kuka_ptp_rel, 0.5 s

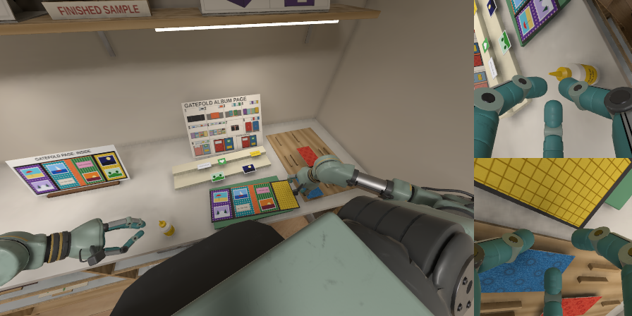R joints -38 62 14 126 62 -78 68, 306 -474 56, 36 -11 -93, 89 -26 37, 39, tips 0 -28 147, 24 14 147, -24 14 146. L joints 61 68 -84 126 109 -43 31, 374 153 178, 10 -74 -67, -90 21 -37, 14, tips 0 15 147, 13 -7 147, -14 -7 147. Torso joints 492. Base. Head -29 49. Camera 92 -38 685, 58 -31 -75, -48 -88 0

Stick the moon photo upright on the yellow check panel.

R: PTP_REL {A1 5.16, A2 -1.81, A3 -5.86, A4 -1.56, A5 -2.50, A6 -0.70, A7 0.62}
R: GRIP(39.1)
